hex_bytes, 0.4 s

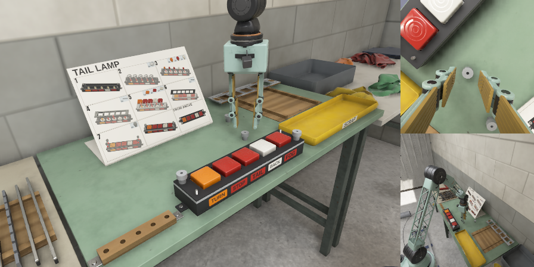R 126 376 797, 1 100 -1, -97 1 26, 48. Base. Camera 444, -2 46 89, 100 5 0

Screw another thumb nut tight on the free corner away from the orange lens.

8037FE8138068007F7BA5800800800
